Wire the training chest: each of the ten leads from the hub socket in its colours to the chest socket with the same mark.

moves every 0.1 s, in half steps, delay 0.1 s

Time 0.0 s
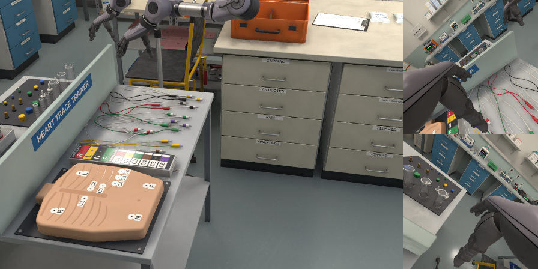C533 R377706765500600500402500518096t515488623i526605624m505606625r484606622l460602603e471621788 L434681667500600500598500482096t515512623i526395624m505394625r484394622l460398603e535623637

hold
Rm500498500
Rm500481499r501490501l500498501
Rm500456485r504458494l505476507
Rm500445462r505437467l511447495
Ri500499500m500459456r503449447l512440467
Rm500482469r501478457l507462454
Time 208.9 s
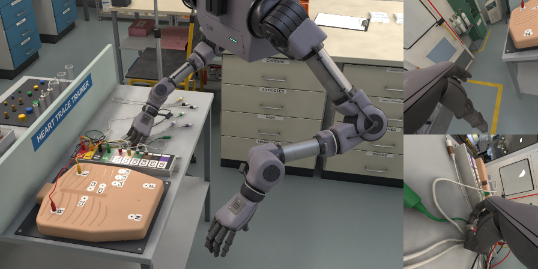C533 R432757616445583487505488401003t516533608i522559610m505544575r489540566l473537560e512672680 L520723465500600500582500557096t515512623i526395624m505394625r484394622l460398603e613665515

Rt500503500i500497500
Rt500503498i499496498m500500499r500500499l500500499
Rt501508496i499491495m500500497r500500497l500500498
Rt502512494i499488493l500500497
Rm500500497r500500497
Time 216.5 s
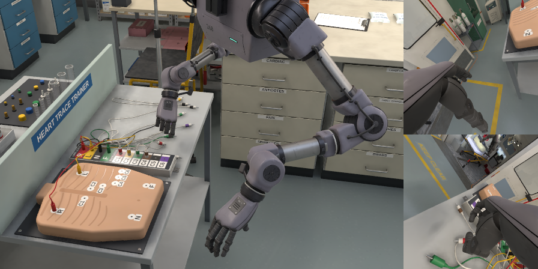C533 R465742615481598498511500401012t516527608i523565610m505543575r489540565l473538560e531663681 L520724465500600500582500557096t515512623i526395624m505394625r484394622l460398603e613665515

R476494494506478474500
R470498496506482476500
R466502496505486482500
R468504496503492490500
R474506498502496496500
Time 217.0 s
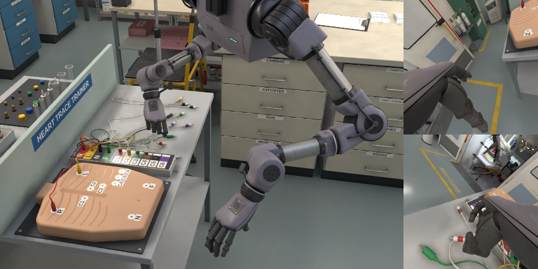C533 R458741614503600502528501404012t516527608i523565610m505543575r489540565l473538560e508670684 L520723465500600500582500557096t515512623i526395624m505394625r484394622l460398603e613665515

R488506499
hold
hold
R500500500
R500502500
R500512502496502500500
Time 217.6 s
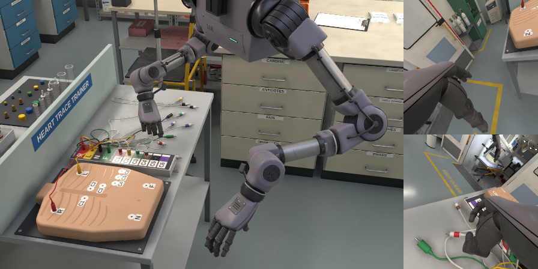C533 R455742614504600503530501405012t516527608i523565610m505543575r489540565l473538560e504672683 L520723465500600500582500557096t515512623i526395624m505394625r484394622l460398603e613665515

R502524502494504502500
R502536504492504503500
R504546504490504503500
R502544506492504503500
R502534504496502502500
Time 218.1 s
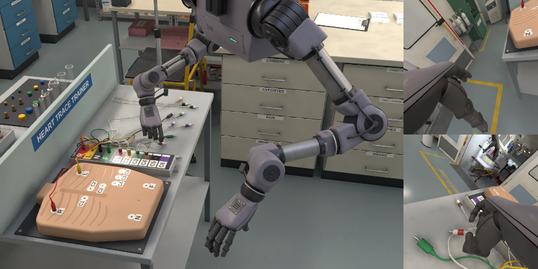C533 R455749614503600497527496404012t516527608i523565610m505543575r489540565l473538560e505672682 L520723465500600500582500557096t515512623i526395624m505394625r484394622l460398603e613665515

R502528502
R502520500
R502512500
hold
hold
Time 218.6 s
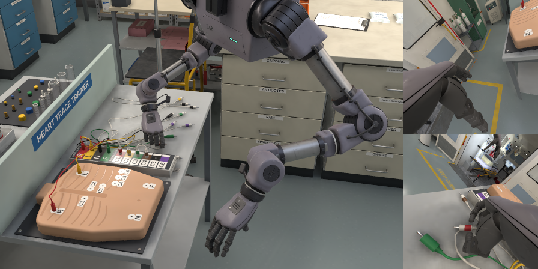C533 R456756615502600495527495404012t516527608i523565610m505543575r489540565l473538560e506674680 L520723465500600500582500557096t515512623i526395624m505394625r484394622l460398603e613665515

Rt500502501i500498500
Rt500505501i500495500
Ri500495499
Rt500504500i500495500
Ri500495500
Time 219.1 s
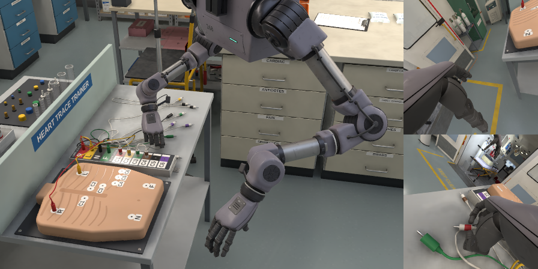C533 R456756615502600495527495404006t516531609i522561609m505543575r489540565l473538560e506674680 L520723465500600500582500557096t515512623i526395624m505394625r484394622l460398603e613665515

Rt500502499i500495500
Rt500503500i500495500
Rt500501499i500497499m500500499
Rt501505497i500495496m500500497r500500498l500500498
Rt501508496i499492495r500500497
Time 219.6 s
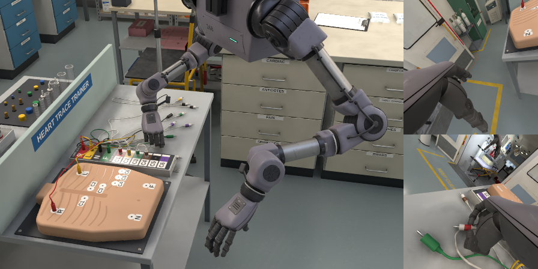C533 R456756615502600495527495404002t515532609i522556610m505543574r489540565l473538559e506674680 L520723465500600500582500557096t515512623i526395624m505394625r484394622l460398603e613665515

Rt501509496i499491495m500500497l500500497
Rm500500497r500500497
Rm500500497r500500497l500500498
Rm500500497l500500498
Rt502509496m500500497r500501497l500500498
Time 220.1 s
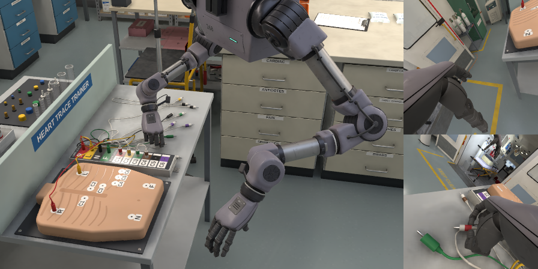C533 R456756615502600495527495404001t514533608i522554609m505543569r489541561l473538556e506674680 L520723465500600500582500557096t515512623i526395624m505394625r484394622l460398603e613665515

R500498500t502511496i499491495m500500497l500500498
R500490500t503513494i499488493m500500497r500501497l500501498
R500478500t503514494m500500497l500501498
R496460500498500500500m500501498r500501498l500501498
R490446499496500502500i499488493m500501498
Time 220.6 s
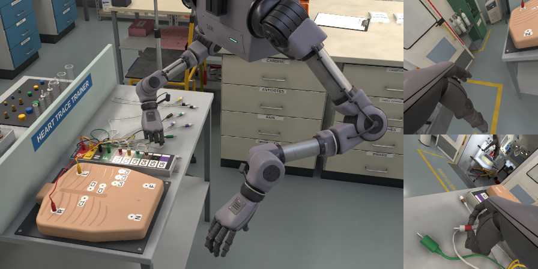C533 R456752615502600495527495404000t514534608i522554609m505543564r488542557l473539553e506673681 L520723465500600500582500557096t515512623i526395624m505394625r484394622l460398603e613665515

R476434496492496507500m500501499r500501499l500501499
R457426491487492513500m500501499
R443424486483490517500
R436428476479490517500
R433442458479490517500
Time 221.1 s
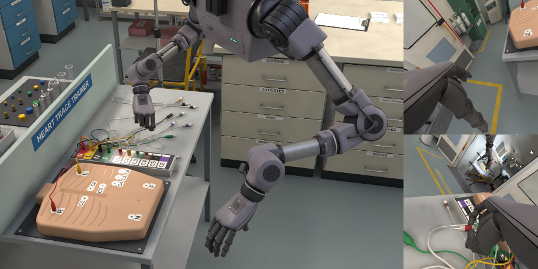C533 R446734612492599485533488406000t513534608i521554609m505545563r488543556l472540551e494663694 L520724465500600500582500557096t515512623i526395624m505394625r484394622l460398603e613665514

R432456440479490519500
R435470424481490517500
R441482418483490515500
R440488414485492515500
R442490416485492515500
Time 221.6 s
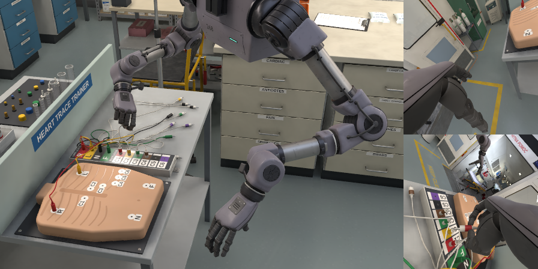C533 R428725594480592467544479413000t513534608i521554609m505545563r488543556l472540551e483670686 L520724465500600500582500557096t515512623i526395624m505394625r484394622l460398603e613665515

R449490427487492513500
R458490439489494511500
R469492456493496509500
R482496473494498506500
R491498489
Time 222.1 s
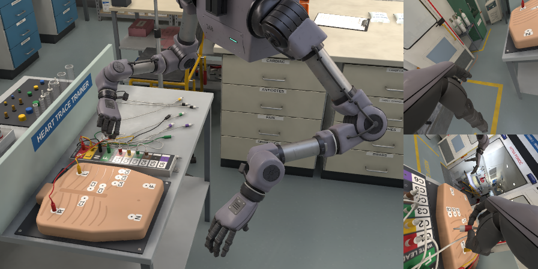C533 R416722577473586457551475418000t513534608i521554609m505545563r488543556l472540551e480682665 L520723465500600500582500557096t515512623i526395624m505394625r484394622l460398603e613665515

hold
R500500500
hold
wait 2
R497500490
R494502476498498502500
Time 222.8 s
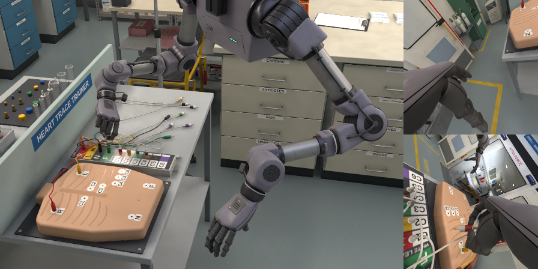C533 R416722576473586456551475418000t513534608i521554609m505545563r488543556l472540551e479683663 L520724465500600500582500557096t515512623i526395624m505394625r484394622l460398603e613665515

R491502454496498504500
R486502437494498504500
R483504419494496506500
R478506403493496509500
R477506395493496509500
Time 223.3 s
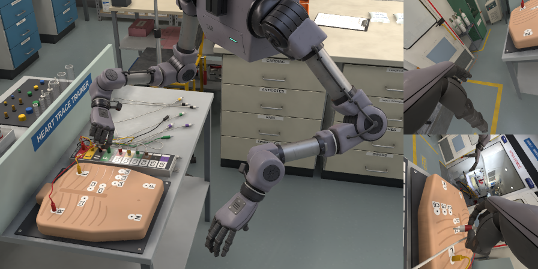C533 R412723561470582452555473421000t513534608i521554609m505545563r488543556l472540551e479688647 L520724465500600500582500557096t515512623i526395624m505394625r484394622l460398603e613665515

R477504397493496509500
R477504399491494509500
R477504397491494509500
R478508401493496509500
R478512407493496509500
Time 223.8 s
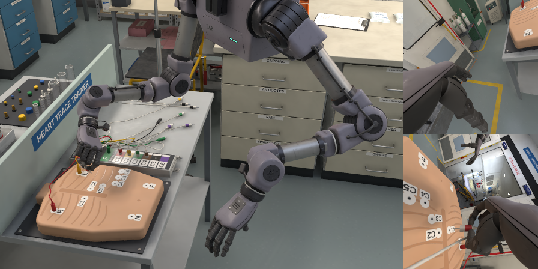C533 R406724534467576444560472426000t514534608i521554609m505545563r488543556l472540551e475688620 L520724465500600500582500557096t515512623i526395624m505394625r484394622l460398603e612665515

R486528435494498506500
R492542464
R499542490
R500530498
R498514500
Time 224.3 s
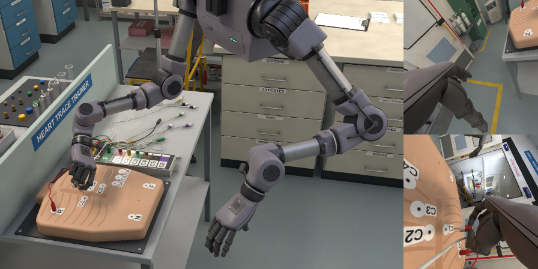C533 R403732521465573441562471427000t513534608i521554609m505545563r488543556l472540551e469683607 L520723465500600500582500557096t515512623i526395624m505394625r484394622l460398603e613665515

hold
hold
hold
R502508502498500498500
R502514502496500496500
R502514498
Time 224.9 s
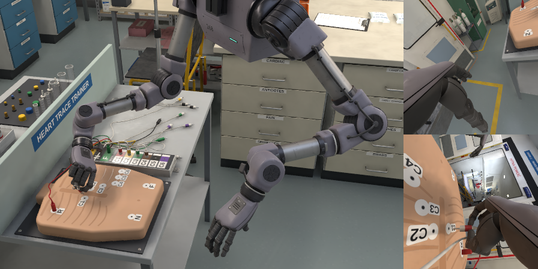C533 R403734521465573441562471427000t513534608i521554609m505545563r488543556l472540551e468683607 L520723465500600500582500557096t515512623i526395624m505394625r484394622l460398603e613665515

R499510492
R499510490
R500508494
R502504502500498500500
R505502508
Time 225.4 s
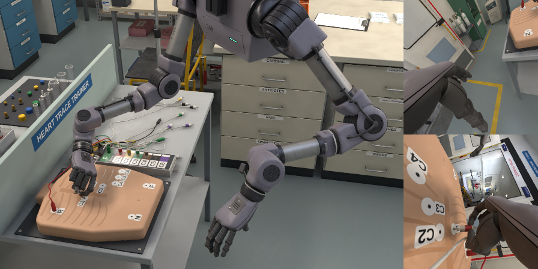C533 R403737520466572440562469428000t513534608i521554609m505545563r488543556l472540551e466682607 L520723465500600500582500557096t515512623i526395624m505394625r484394622l460398603e613665515

R507500512
R509502513
R509504515
R507504516t505514493i499487492l500501499
hold
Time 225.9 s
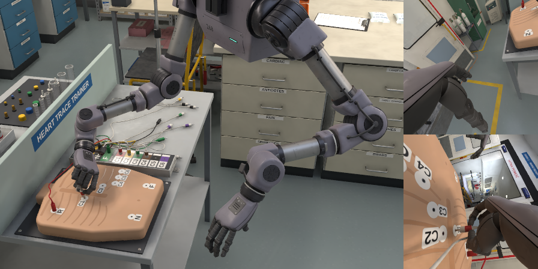C533 R405737522466572439562469428000t512534608i522554609m505545563r488543556l472540551e468684609 L520723465500600500582500557096t515512623i526395624m505394625r484394622l460398603e613665515

R502502504
R502502502
hold
Rt506518491i499484489l500500501
R502506504t507525484i498477482m500500501
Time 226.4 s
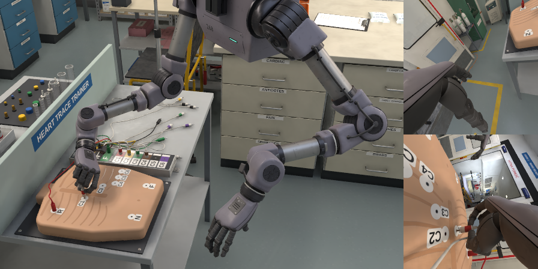C533 R405737523466572440562469428000t512534608i522554610m505545563r488543556l472540550e469684610 L520723465500600500582500557096t515512623i526395624m505394625r484394622l460398603e613665515

R502512504500500498500t508527483i498476480
R500520506498500496500t508528482
R497524510498500496500i498475480
R495524512498500496500m500500499
R495528514498500496500
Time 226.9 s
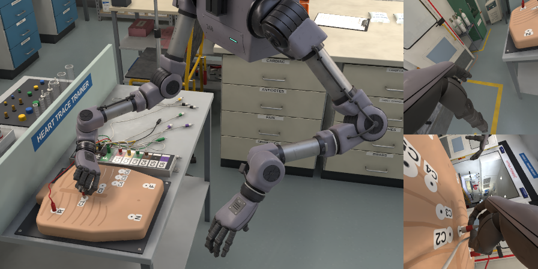C533 R405739523468572438562466429000t509538607i522555610m505545563r488543556l472541551e467684610 L520723465500600500582500557096t515512623i526395624m505394625r484394622l460398603e613665515

R497528514
R499526512500500498500t512522486i498474478
R501522514
R503520516
hold
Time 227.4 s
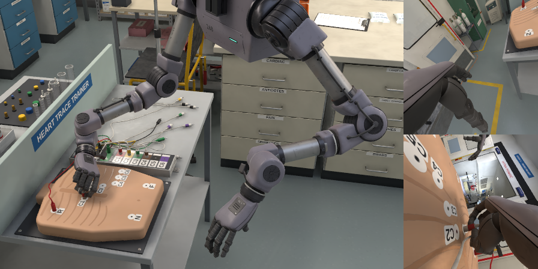C533 R405741524470571436560462430000t508540605i522555610m505545563r488543556l472541551e464683610 L520723465500600500582500557096t515512623i526395624m505394625r484394622l460398603e613665515

R503520518
hold
R501520518
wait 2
R501510510t511518490i498476482l500500499
R502502502t510514493i498479486m500500499r500500499
R500500500t510510496i499484490r500501499
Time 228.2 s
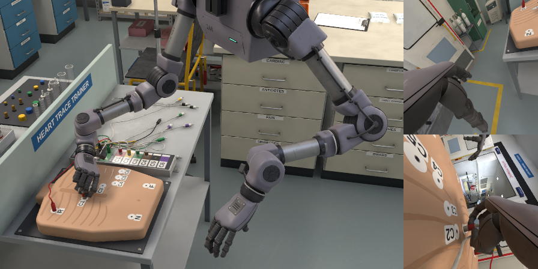C533 R405741524470571436560462430000t508540605i522556610m505545563r488543556l472540551e465683611 L520723465500600500582500557096t515512623i526395624m505394625r484394622l460398603e613665515

R500498500t508508497i499486492
Rt506504498i499491494m500499502r500499502l500499502
Rt505497500i500501497m500499506r500499505l501497505
Rt504492501i501508499m500499508r500498508l500499506
Rt505492501i501509499m500500507l500499507
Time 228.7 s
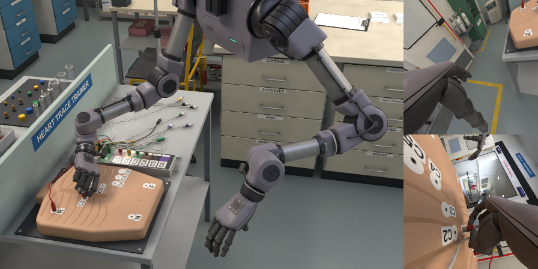C533 R405741524470571437561463429000t509537607i522556610m505544564r488543557l473539553e465683610 L520723465500600500582500557096t515512623i526395624m505394625r484394622l460398603e613665515

Rt505492501i501508500m500500509r500499505
Rt504494501i500503500m500500509r500499504l500499503
Rt504496501r500499503
R500500498m500501506
R502498498502500502500t501499501i500499500
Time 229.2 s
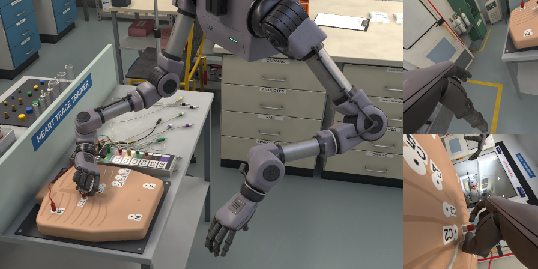C533 R405741524470571437561463430012t517527608i523565609m505543575r489541566l473538560e465683610 L520724465500600500582500557096t515512623i526395624m505394625r484394622l460398603e613665515

R506494502504500506500i500500501m500501503
R512486507511500511500t499499501
R517478515515500515500t498499500i500501500m500501499
R517474519521502513500t498501500m500500497
R513476517522504505500m500500497
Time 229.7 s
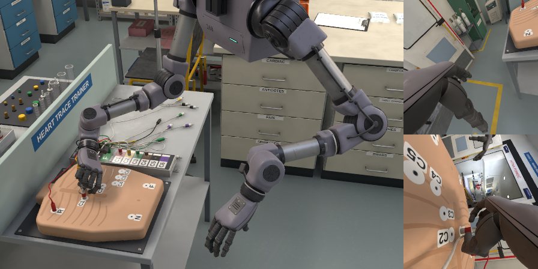C533 R407738526465573442563473428013t517526609i523565610m505544578r489540566l473538560e472685611 L520723465500600500582500557096t515512623i526395624m505394625r484394622l460398603e613665515

R507482508522506495500m500499497
R502490502519506487500
R498496498513504487500
R498498500507502491500
hold
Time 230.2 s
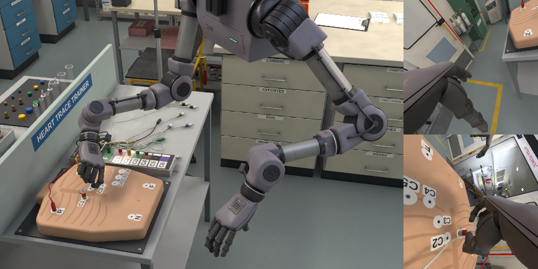C533 R409734529466583456559483421012t516527609i523565609m505543574r489540566l473538560e477685607 L520723465500600500582500557096t515512623i526395624m505394625r484394622l460398603e613665515

hold
hold
B499500500
B491499500
B477497501
B461495502
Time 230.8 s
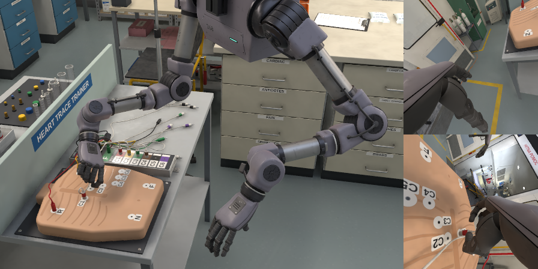C533 R409734529467584457559483421012t516527609i523565609m505543574r489540566l473538560e477685608 L520723465500600500582500557096t515512623i526395624m505394625r484394622l460398603e613665515

B450493502
B444493502
B445493502
B451494502
B464495502
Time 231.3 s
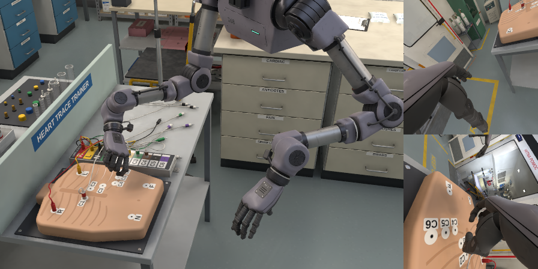C533 R429735546468585457559483421012t516527609i523565609m505543574r489540566l473538560e495685624 L540724483500600500582500557096t515512623i526395624m505394625r484394622l460398603e633665533

B480497501
hold
hold
hold
hold
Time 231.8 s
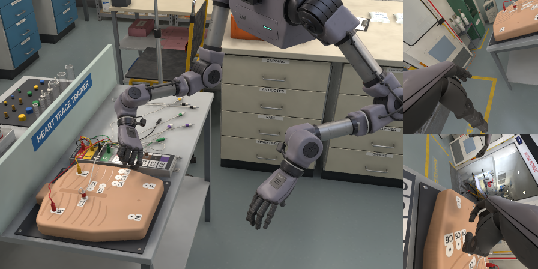C533 R436734552468584457560483422012t516527609i523565609m505543574r489540566l473538560e503685631 L548723489500600500582500558096t515512623i526395624m505394625r484394622l460398603e640665540

hold
hold
hold
hold
R503500512502500498500
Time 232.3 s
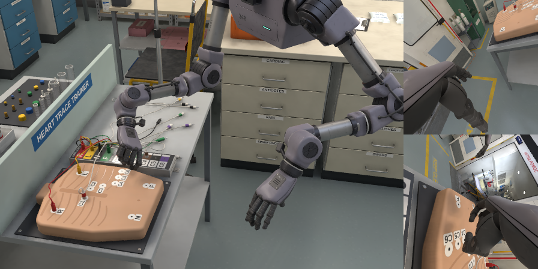C533 R436734552468585457560483422012t516527609i523565609m505543574r489540566l473538560e503685631 L548723489500600500582500558096t515512623i526395624m505394625r484394622l460398603e640665540

R504498526504502496500
R507496550507502491500
R513496571509502489500
R516496593513504485500
R519498605515506483500
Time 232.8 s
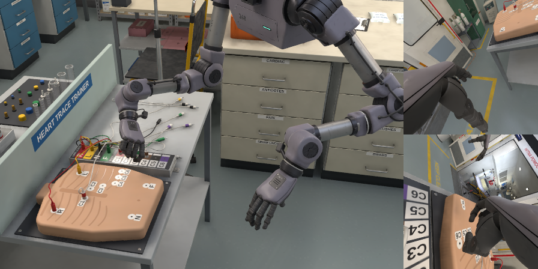C533 R438734564473589463557484420012t516527609i523565609m505543574r489540566l473538560e504687637 L548723489500600500582500558096t515512623i526395624m505394625r484394622l460398603e640665540

R517498609515506483500
R517500609515504483500t500500499
R517502611517504483500t500503499i500498499m500500499r500500499l500500499
R517502609517504483500t500501500i500499500m500501500r500499500l500500499
R519504607515504483500l500499500
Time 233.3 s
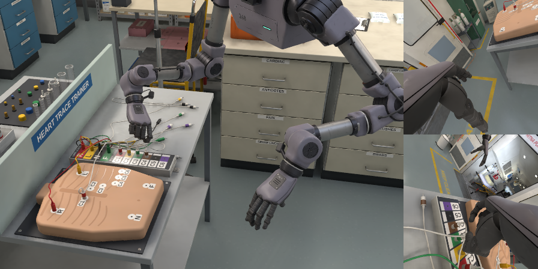C533 R444734594485596477551487415010t516528608i522564609m505543574r489540566l473538559e505689661 L548723489500600500582500558096t515512623i526395624m505394625r484394622l460398603e640664540

R519504607515506481500m500500501l500500501
R517506611517506481500
R517506609515504483500r500501500
R517506609515504483500
R519508611517504481500
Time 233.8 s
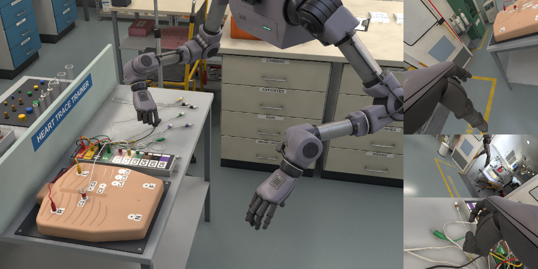C533 R449735623500600491545492411011t516528609i522564609m505543574r489540566l473538560e502681689 L548723489500600500582500558096t515512623i526395624m505394625r484394622l460398603e640664540

R517508607515506483500t500501499i500499500
R517510609515506483500
R517510609515504483500
R517512605515504483500t500499500
R517516607517506483500t500500501
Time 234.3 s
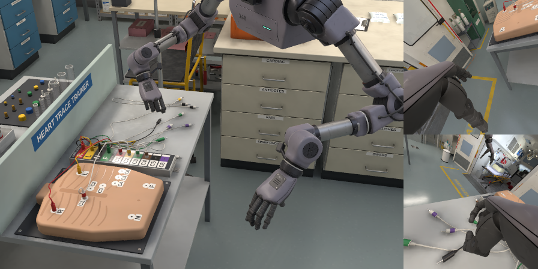C533 R455737652516599504540498408009t516529608i522564609m505543574r489540566l473538560e496663713 L548723489500600500582500558096t515512623i526395624m505394625r484394622l460398603e640665540

R519518607517506483500
R519522607515504483500t500501500
R517526605515504483500
R517532603515504483500
R517538601515504483500
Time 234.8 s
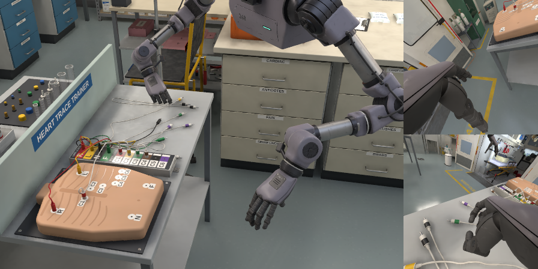C533 R460743681531593517536505407009t516529608i522564609m505543574r489540566l473538560e493651722 L548723489500600500582500558096t515512623i526395624m505394625r484394622l460398603e640665540

R516538589513504485500
R515534577511504487500
R510524555509502491500
R504514534508500495500
R501506514
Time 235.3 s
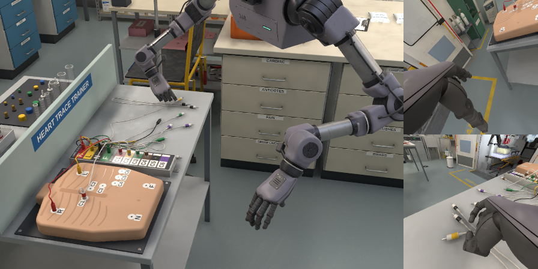C533 R464751701542587524533510406009t516529608i522563609m505543574r489540566l473538560e493655719 L548723489500600500582500558096t515512623i526395624m505394625r484394622l460398603e640665540

hold
hold
R500500500
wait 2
R502500500500498500500
R504502502500494500500
R508504503500486500500
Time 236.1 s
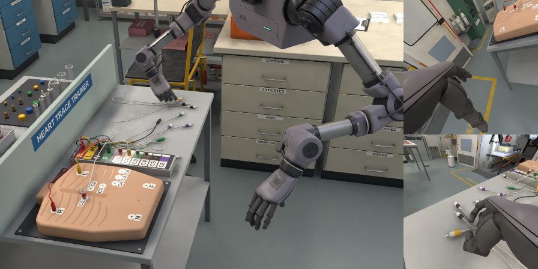C533 R465751703542587526535511407009t516529608i522564609m505543574r489540566l473538560e493656719 L548723489500600500582500558096t515512623i526395624m505394625r484394622l460398603e640665540

R510506505498480500500
R512506505498472500500
R514508507500468502500
R514508507500468502500
R517510509500468500500
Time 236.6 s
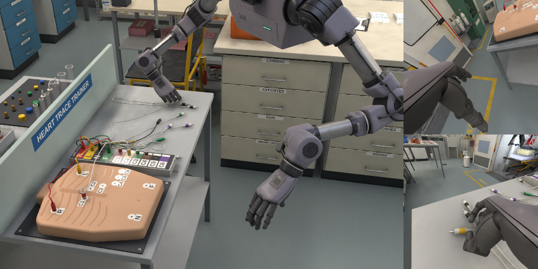C533 R467753705535588534555511417009t516529608i522563609m505543574r489540566l473538560e496659717 L548723489500600500582500558096t515512623i526395624m505394625r484394622l460398603e640665540

R515510509500470500500
R512512505498476500500
R508518505500486500500
R504522502500494500500
R500522500
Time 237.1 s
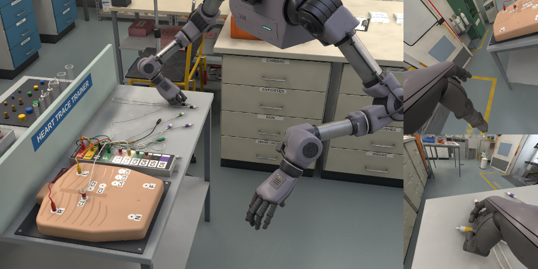C533 R470757707527588540570510430009t516529608i522563609m505543574r489540566l473538560e500664714 L548724489500600500582500558096t515512623i526395624m505394625r484394622l460398603e640665540

R500518500
hold
R504508500t500501500i500499500
Rt500504500i500496500
hold
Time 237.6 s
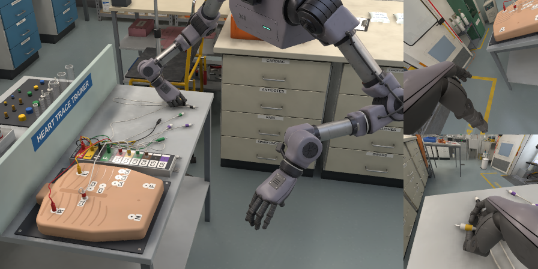C533 R470759707527588539571510430008t516530608i522563609m505543574r489540566l473538560e500667711 L548724490500600500582500558096t515512623i526395624m505394625r484394622l460398603e640665540

Ri499496501
Rt499502501i500496501
Rt499502501i500496501
Rt499499500i500499500
Rt500503499i500496498m500500498r500500499l500500498
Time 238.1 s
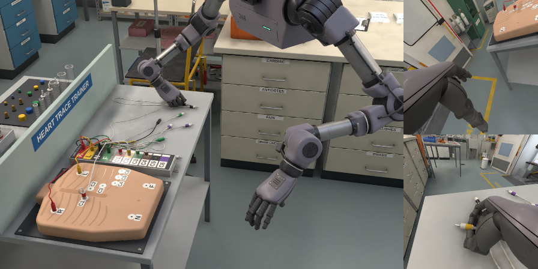C533 R470759707527588539571510430002t516533608i522557610m505543574r489540566l473538560e500666711 L548724490500600500582500558096t515512623i526395624m505394625r484394622l460398603e640665540

Rt500507497i499493496m500500497r500500497
Rt500508497i499492496m500500497l500500497
Rm500500497r500500497
Rm500500497r500500497l500500498
Rm500500497l500500498
